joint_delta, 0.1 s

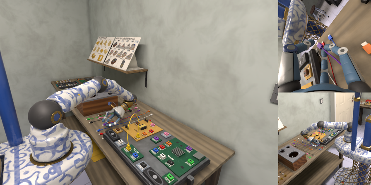R joints -34 79 -24 53 34 114 -1, 403 217 46, -87 -9 -49, 48 12 -87, 20, tips 0 -39 147, 7 3 146, -7 3 146. Torso joints 564. Base. Camera 17 -637 588, 57 75 -33, 80 -60 2

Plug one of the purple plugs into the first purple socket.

R472499525541459509483498t500500500i499500499m501500500 B500500500
